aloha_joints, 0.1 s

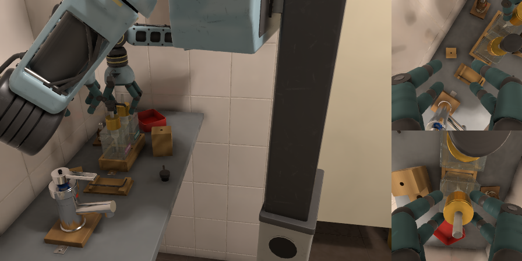R joints 25 26 -45 99 36 -98 24, 424 -139 966, -1 0 -100, 94 34 -1, 36, tips 19 -26 131, 19 26 131, -19 26 131, -19 -26 131. L joints 35 28 -59 116 33 -90 112, 427 41 1048, 30 -16 -94, -68 -73 -9, 39, tips 19 28 131, 19 -28 131, -19 -28 131, -19 28 131. Torso joints 903. Base. Camera -150 623 1376, 36 -81 -47, -92 -39 -2
[0.608, 0.492, -1.038, 2.019, 0.583, -1.577, 1.948, 0.35, 0.019, 0.028, 0.131, 0.019, -0.028, 0.131, -0.019, -0.028, 0.131, -0.019, 0.028, 0.131, 0.430, 0.461, -0.781, 1.726, 0.633, -1.712, 0.427, 0.32, 0.019, -0.026, 0.131, 0.019, 0.026, 0.131, -0.019, 0.026, 0.131, -0.019, -0.026, 0.131, 0.903, 0.000, 0.000, 0.000]

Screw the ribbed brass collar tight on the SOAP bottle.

[0.608, 0.492, -1.038, 2.019, 0.583, -1.577, 1.948, 0.36, 0.019, 0.028, 0.131, 0.019, -0.028, 0.131, -0.019, -0.028, 0.131, -0.019, 0.028, 0.131, 0.424, 0.455, -0.774, 1.725, 0.626, -1.714, 0.457, 0.14, 0.019, -0.014, 0.131, 0.019, 0.014, 0.131, -0.019, 0.014, 0.131, -0.019, -0.014, 0.131, 0.903, 0.000, 0.000, 0.000]
